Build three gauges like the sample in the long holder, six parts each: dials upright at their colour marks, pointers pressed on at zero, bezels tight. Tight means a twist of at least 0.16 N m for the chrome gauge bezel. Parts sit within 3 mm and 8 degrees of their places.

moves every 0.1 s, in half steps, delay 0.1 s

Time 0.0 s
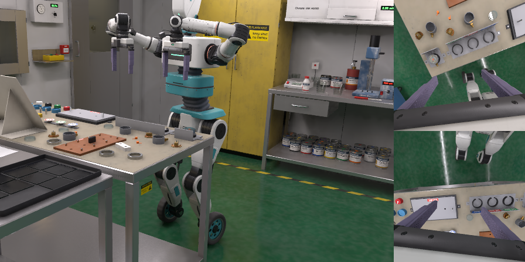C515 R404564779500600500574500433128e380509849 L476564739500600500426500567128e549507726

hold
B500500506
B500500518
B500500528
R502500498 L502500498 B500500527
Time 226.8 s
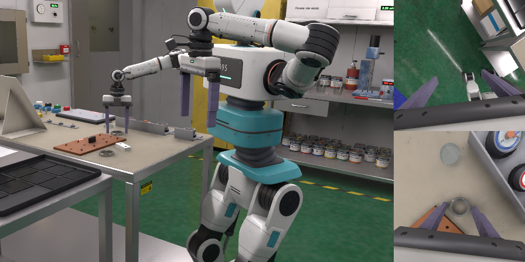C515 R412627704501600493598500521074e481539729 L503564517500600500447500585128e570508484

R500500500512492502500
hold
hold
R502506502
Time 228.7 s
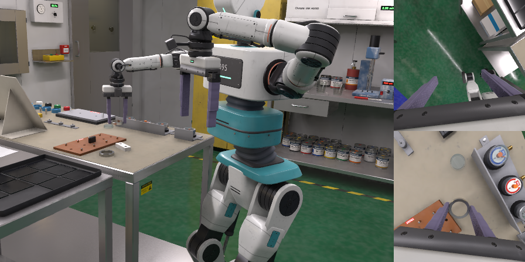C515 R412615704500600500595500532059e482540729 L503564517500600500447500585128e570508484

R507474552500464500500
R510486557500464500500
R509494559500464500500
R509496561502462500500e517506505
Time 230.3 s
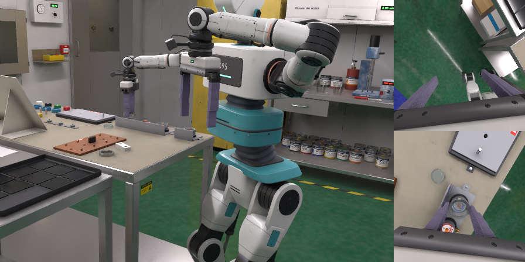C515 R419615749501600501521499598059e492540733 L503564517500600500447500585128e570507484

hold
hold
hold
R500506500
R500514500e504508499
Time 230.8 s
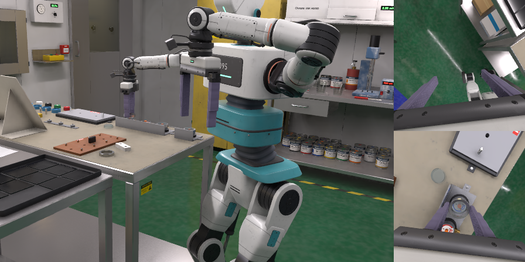C515 R419616749501600501520499598059e492540733 L503564517500600500447500585128e570507484

R500518500
R500518500
R500512500500500502500
R500506500
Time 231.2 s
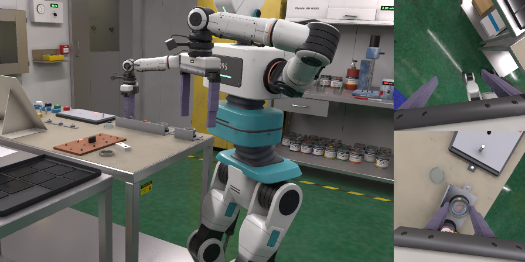C515 R419619749501600501520499598059e491541732 L503564517500600500447500585128e570507484

R500502500
hold
hold
R500502498500516500500
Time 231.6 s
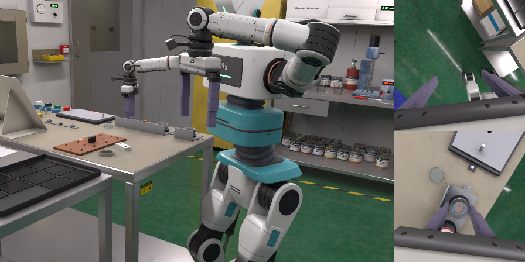C515 R419620749500600501520499598059e492542733 L503564517500600500447500585128e570507484

R500502498500536500500
R500502500500566500500
R500502500500592500500e498506500
R500502500500602502500
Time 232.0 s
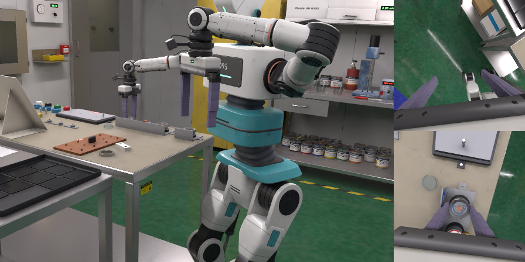C515 R419620749501600501555499584059e492541733 L503564517500600500447500585128e570507484

R500502500500604502500
R500502500500606500500
R500502500500606500500e498500500
R500502500500606502500
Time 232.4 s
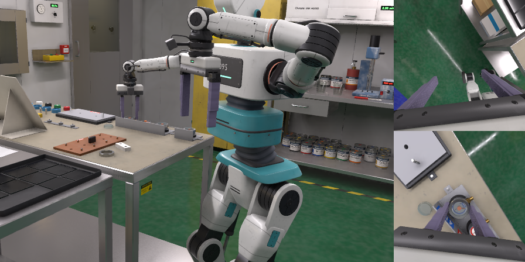C515 R419620749501600500598499519059e491541733 L503564517500600500447500585128e570508484

R500502500502606502500e504508501
R500502500500604500500
R500502500500604500500
R500502500500606502500
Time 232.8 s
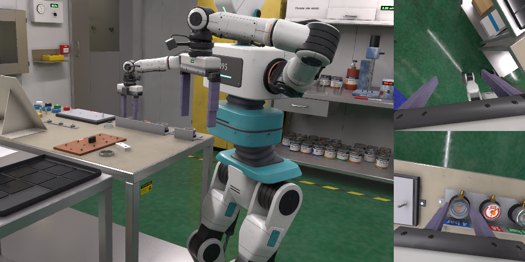C515 R419620749501600500582500443059e492542733 L503564517500600500447500585128e570507484

R500502500502602502500e500504502
R500502500500576500500
R500502500500548500510
R500502500500524500508
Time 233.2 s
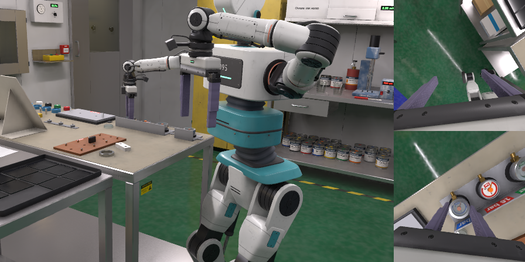C515 R419620749501600501535500406059e492542733 L503564517500600500447500585128e570508484

hold
hold
hold
R500500502500484500500
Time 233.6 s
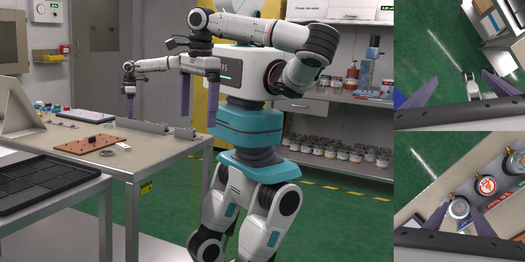C515 R419621749501600500525500403067e492542733 L503564517500600500447500585128e570508484

R500498502500464500500
R498498500500434500500e504504499
R500500500500408500500
R500502500500398500500
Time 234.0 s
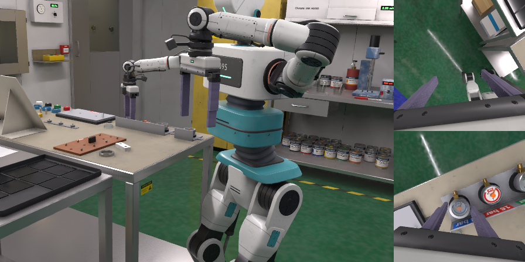C515 R419620749500600500558500419067e492542733 L503563517500600500447500585128e570508484

R500500500500396500500e504500501
R498498498500394500500
R502500500500394498500e498502500
R500500500500394498500
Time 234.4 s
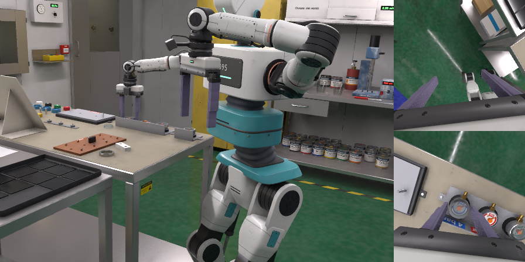C515 R419620749500600500599500485067e492541733 L503564517500600500447500585128e570508484

R498500500500394500500
R500500500500394500500e502504500
R502500500500396500500
R500500500500396500500
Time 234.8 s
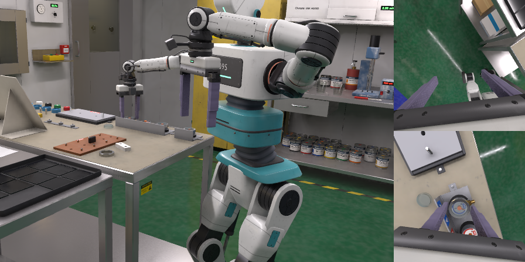C515 R419620749500600501579499561067e492541733 L503564517500600500447500585128e570508484

R500500500500394498500e498500500
R498500500500394498500
R500500500500396500500
R500500500500396500500e502502500
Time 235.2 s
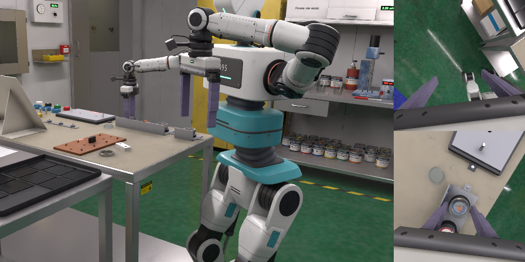C515 R419620749501600501511499599067e492541733 L503564517500600500447500585128e570508484

R500500500500394498500
R500500500498394498500
R500500500498396498500e502504498
R500500500500396500500
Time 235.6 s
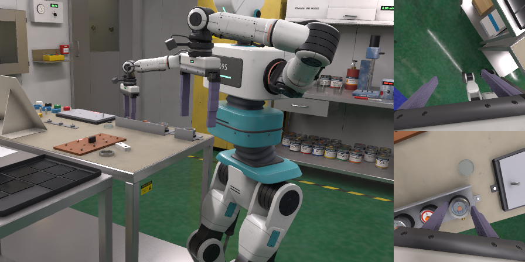C515 R419620749501600501437500577067e491541733 L503564517500600500447500585128e570508484

R500500500500394500500
R500500500500394498500e498498500
R500500500500396498500
R500500500500396500500e502506500
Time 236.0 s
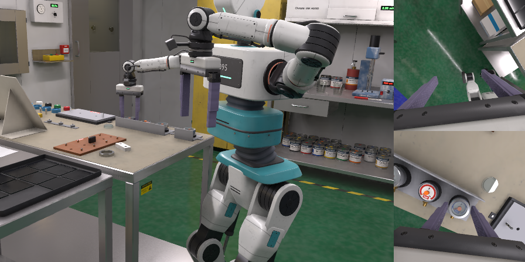C515 R419620749500600501400500508067e492541733 L503564517500600500447500585128e570508484

R500500500498394500500
R500500500500394498500
R500502500500400498500e496498499
R500500500500424500500
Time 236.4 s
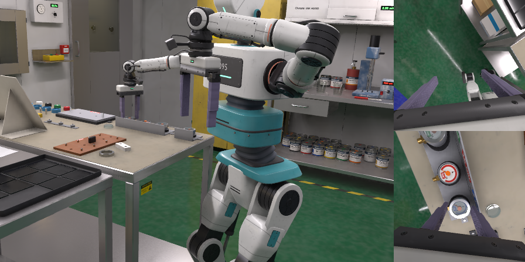C515 R419620749500600501424501435067e492541733 L503564517500600500447500585128e570508484

R500500502500450500500
R500500500500476500500
hold
hold
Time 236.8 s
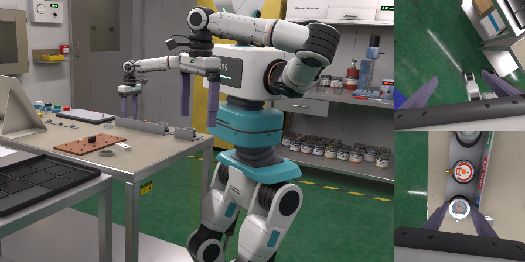C515 R419620749500600500449500414067e492541733 L503564517500600500447500585128e570508484

R502500502500500500482
hold
R500500500
hold
hold
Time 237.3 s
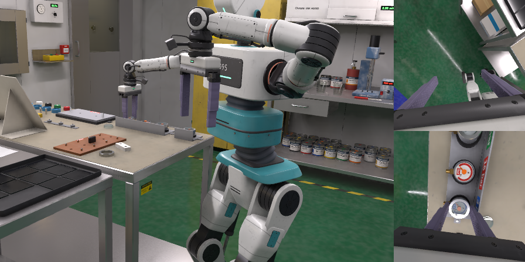C515 R419620749500600500449500414059e492541733 L503564517500600500447500585128e570508484

hold
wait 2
R500502500500516500500
R500502500500536500500
R500504500500566500500e498504500
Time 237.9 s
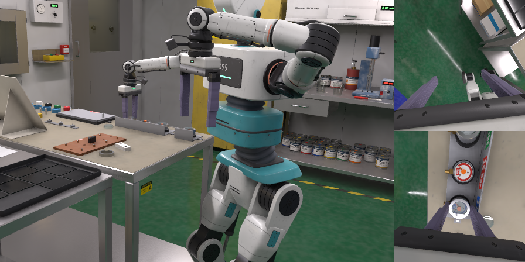C515 R419620749500600501445501417059e492541733 L503564517500600500447500585128e570508484

R500504500500592500500
R500502500500604500500e498502500
R500502500500606500500
R500502500500606502500e502506500
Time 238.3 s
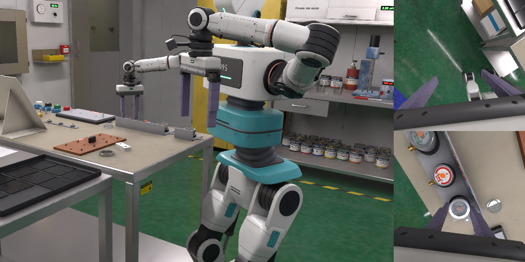C515 R419620749501600501406501465059e491541733 L503564517500600500447500585128e570508484

R500502500502606502500
R500502500500606502500
R500502500500606500500e498500500
R500502500500606500500
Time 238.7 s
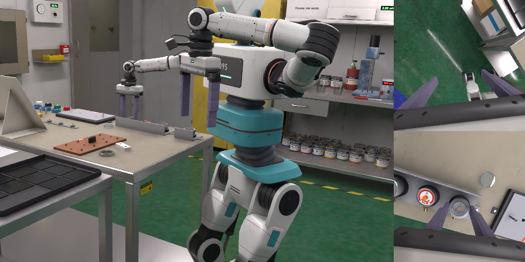C515 R419620749500600501410500543059e492541733 L503564517500600500447500585128e570508484

R500502500502604502500e504506501
R500502500502604502500
R500502500500606502500
R500502500500606500500
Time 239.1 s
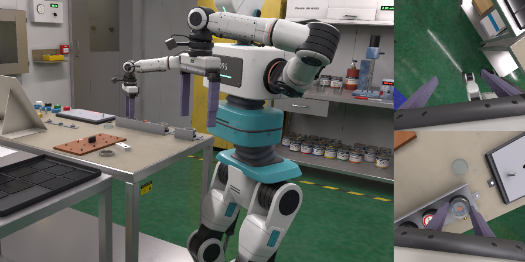C515 R419620749500600501458499591059e492542733 L503563517500600500447500585128e570507484

R500502500500606500500e498506500
R500502500500606500500
R500502500502606502500
R500502500502604500500
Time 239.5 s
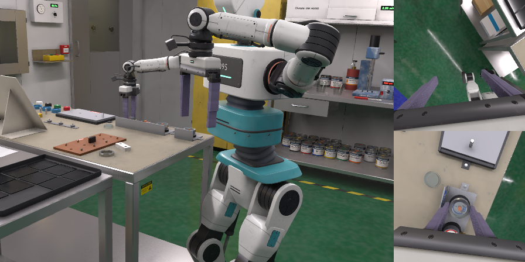C515 R419621749501600500546500589059e491542733 L503564517500600500447500585128e570508484

R500502500500604500500e498502500
R500502500500606500500
R500502500500606502500
R500502500502606500500e504502499
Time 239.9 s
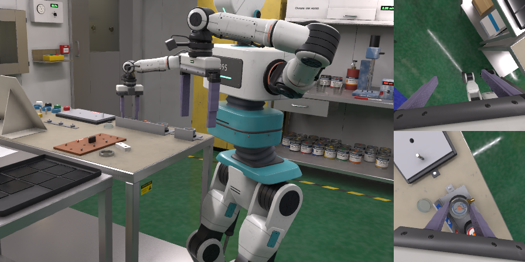C515 R419621749500600500596499529059e491541733 L503564517500600500447500585128e570508484

R500502500500606500500
R500502500500606500500
R500502500500604500500e498502500
R500502500500604500500
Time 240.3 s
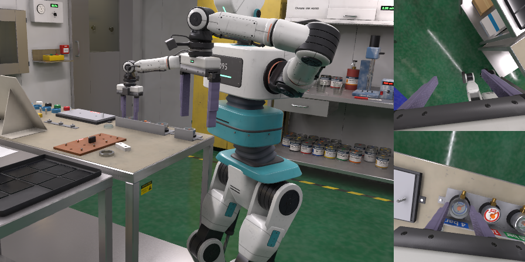C515 R419621749500600500592500460059e492541733 L503564517500600500447500585128e570507484

R500500500500602500500
R500500500500578500500e498504500
R500500500500548500510
R500500500500524500508
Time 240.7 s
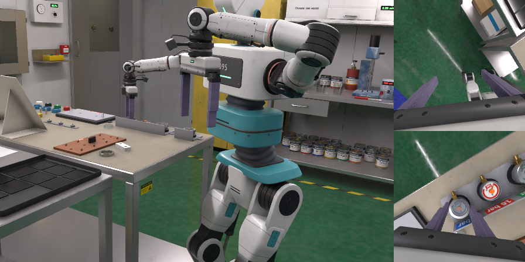C515 R419621749500600501534500406059e492542733 L503564517500600500447500585128e570508484

hold
hold
R500500500500496500500
R500500500500484500500
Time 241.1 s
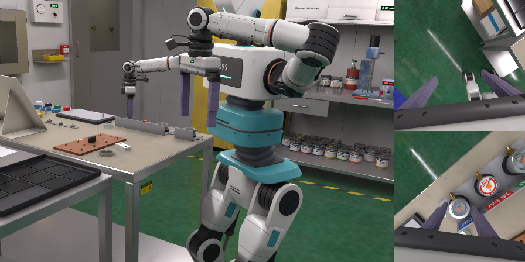C515 R419621749500600501524500403069e492542733 L503564517500600500447500585128e570508484

R500500500500466500500
R500500500500434500500
R500500498500408500500e502504500
R500500498500398500500
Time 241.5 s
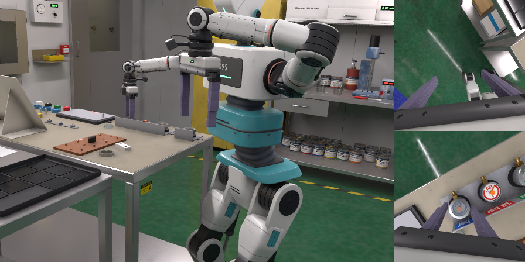C515 R419621749500600501543500410067e492541733 L503564517500600500447500585128e570508484

R500500500500394498500
R500500502500394498500e496498499
R500500500500394500500
R500500500500396500500
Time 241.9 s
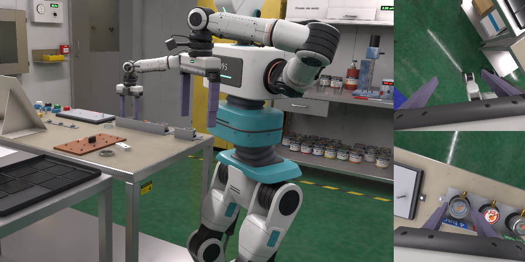C515 R419621749501600501597499475067e491541733 L503564517500600500447500585128e570508484

R500500500500396500500e500504500
R500500500500394500500
R500500500500394498500
R500500500500394498500e496500499
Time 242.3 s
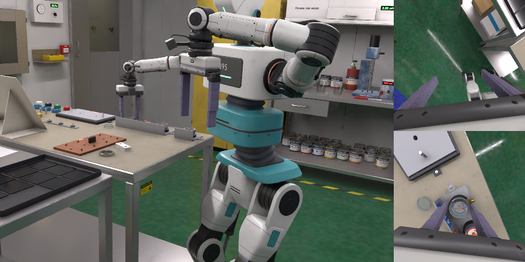C515 R419621749500600501585500552067e492542733 L503564517500600500447500585128e570508484

R500500500500396500500
R502500500500396500500
R500500500500394500500e502502500
R498500500500394498500
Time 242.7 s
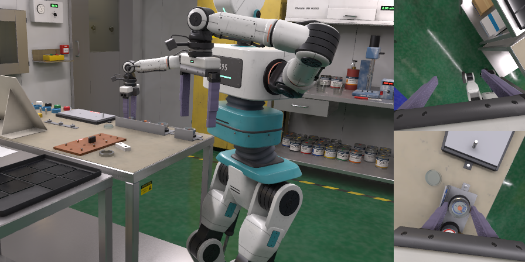C515 R419621749500600501522499598067e492541733 L503564517500600500447500585128e570508484

R500500500500396498500e498504500
R500500500498396498500
R500500500498394500500
R500500500500394500500e502502500
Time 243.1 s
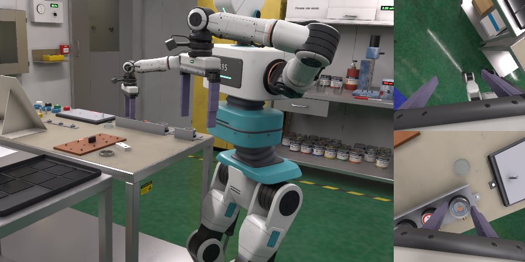C515 R419621749501600501445500584067e492542733 L503564517500600500447500585128e570508484

R502500500500394500500
R500500500500394498500
R500500500500396498500e496500499
R498500500500396500500
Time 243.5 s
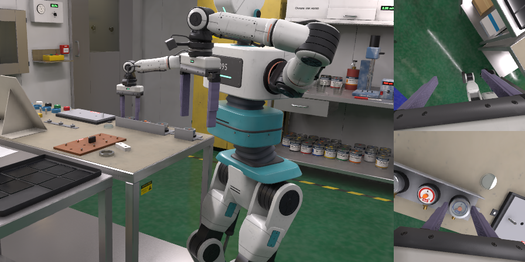C515 R419621749500600501402500518067e492541733 L503564517500600500447500585128e570508484

R500500500500396500500
R500500500500394498500e502502498
R500500500500398498500
R500500500500424498500
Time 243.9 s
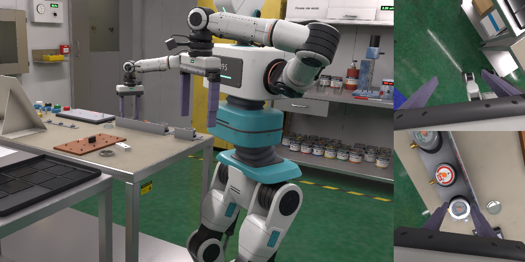C515 R419621749500600501418501442067e492541733 L503564517500600500447500585128e570508484

R500500500500452500500
R500500500500476500500
hold
hold
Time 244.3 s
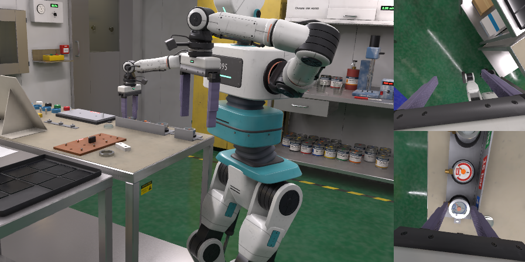C515 R419621749500600501449501414067e492541733 L503564517500600500447500585128e570508484

R500500500500500500482
hold
hold
hold
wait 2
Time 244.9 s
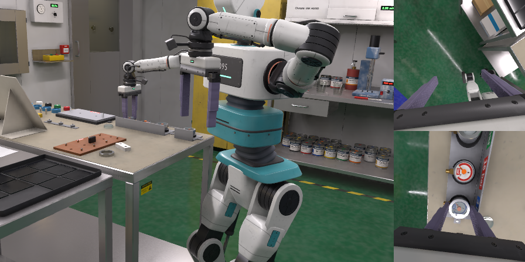C515 R419621749500600501449501414059e492541733 L503564517500600500447500585128e570508484

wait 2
R500502500500516500500
R500504500500538500500e498504500
R500504500500566500500
R500504500500590502500e504508501
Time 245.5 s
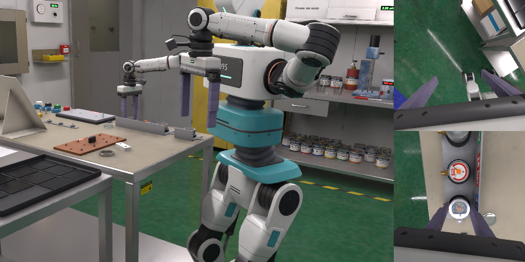C515 R419621749500600501433501426059e491541733 L504564517500600500447500585128e570508484

R500504500500602502500
R500504500500604502500
R500504500500604502500
R500504500500604502500e502506500
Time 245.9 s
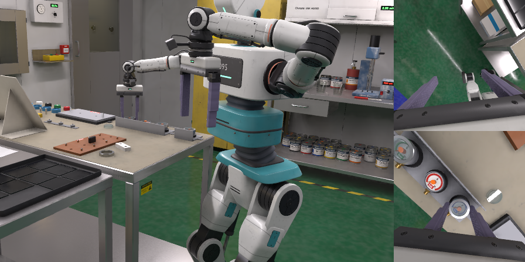C515 R419621749500600501402501483059e491541733 L503564517500600500447500585128e570508484

R500504500500604502500
R500504500500604502500
R500504500500604502500e504502501
R500504500500604502500
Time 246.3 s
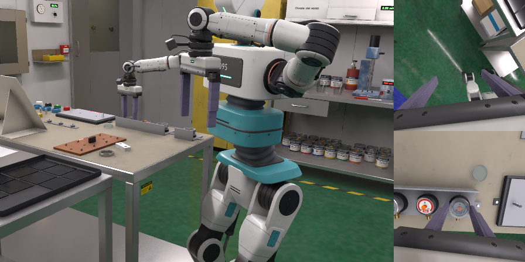C515 R419621749501600501418500557059e491541733 L503564517500600500447500585128e570508484

R500504500500604502500
R502504500502604500500e502502500
R502504500502604500500
R502504500500604500500
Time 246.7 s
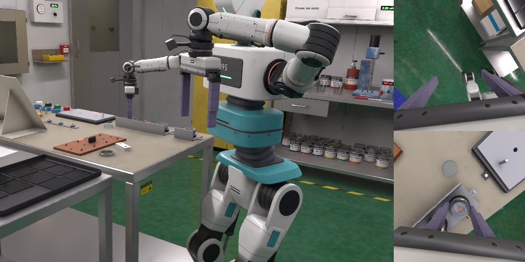C515 R419621749500600501492499600059e491541733 L503564517500600500447500585128e570508484

R502504500500604500500e498500500
R502504500500604500500
R502502500500604500500e500504500
R502502500502604500500
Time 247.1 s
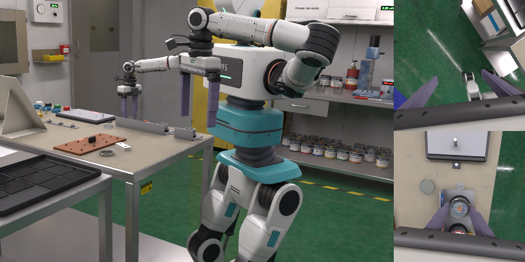C515 R419621749500600500565500576059e491541733 L503564517500600500447500585128e570508484

R502502500502604500500
R502502500500604500500e500500500
R500502500500604500500
R500502498500604500500
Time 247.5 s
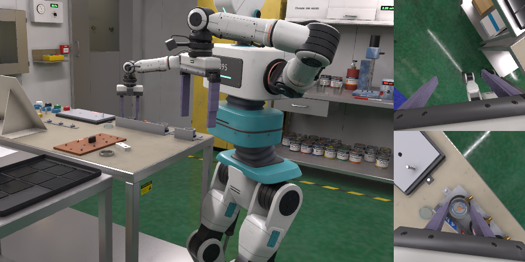C515 R419621749500600501600500507059e492541733 L503564517500600500447500585128e570508484

R500502498500604500500e496500499
R500502498498598500500
R500502498498576500500
R502500500500550500500e500506500
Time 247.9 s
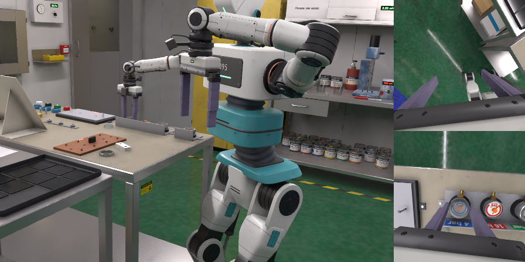C515 R419621749500600501579500439058e492541733 L503564517500600500447500585128e570508484

R504500503500528500500
hold
hold
hold
